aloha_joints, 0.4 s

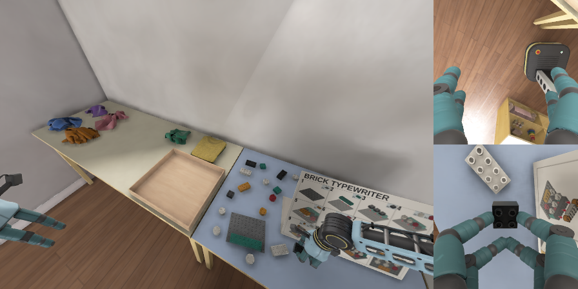R joints 41 85 -89 124 55 -54 85, 275 -335 68, 0 1 -100, 83 -56 0, 24, tips 19 -21 129, 19 20 130, -19 5 126, -19 -5 126. L joints 99 117 -88 130 -87 100 -76, 272 449 338, 0 0 -100, 0 -100 0, 112, tips 19 66 131, 19 -66 131, -19 -66 131, -19 66 131. Torso joints 771. Base. Camera 135 -2 738, 74 -2 -67, -3 -100 0
[1.729, 2.034, -1.543, 2.277, -1.517, 1.744, -1.325, 1.00, 0.019, 0.066, 0.131, 0.019, -0.066, 0.131, -0.019, -0.066, 0.131, -0.019, 0.066, 0.131, 0.709, 1.480, -1.555, 2.161, 0.953, -0.942, 1.475, 0.22, 0.019, -0.021, 0.129, 0.019, 0.020, 0.130, -0.019, 0.005, 0.126, -0.019, -0.005, 0.126, 0.771, 0.000, 0.000, 0.000]

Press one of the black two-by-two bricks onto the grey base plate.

[1.729, 2.035, -1.543, 2.278, -1.517, 1.744, -1.325, 1.00, 0.019, 0.066, 0.131, 0.019, -0.066, 0.131, -0.019, -0.066, 0.131, -0.019, 0.066, 0.131, 0.747, 1.357, -1.532, 2.160, 0.943, -1.046, 1.189, 0.08, 0.018, 0.010, 0.114, 0.019, -0.025, 0.099, -0.019, -0.024, 0.104, -0.019, 0.024, 0.103, 0.771, 0.000, 0.000, 0.000]
